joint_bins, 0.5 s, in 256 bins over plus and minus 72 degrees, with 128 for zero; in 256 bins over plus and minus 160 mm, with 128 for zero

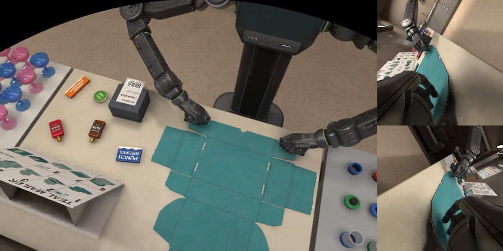R joints 43 72 -72 120 101 -30 -71, 401 -172 6, 31 19 -93, -1 98 20, 25, tips 13 14 91, 13 66 91, 6 36 62, -8 34 56, -18 33 50. L joints 81 72 -116 121 115 -18 -79, 399 175 7, 31 -19 -93, -1 98 -20, 25, tips 13 -13 90, 13 -66 91, 5 -36 62, -8 -33 56, -18 -33 50. Torso joints 690. Base. Camera 903 -6 942, -45 -18 -87, -34 94 -2

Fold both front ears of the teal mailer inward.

141 120 126 139 105 125 164 79 128 128 128 128 128 128 128 128 128 128 128 128 128 128 128 146 118 120 138 100 133 173 79 128 128 128 128 128 128 128 128 128 128 128 128 128 128 128 128 128 128 128
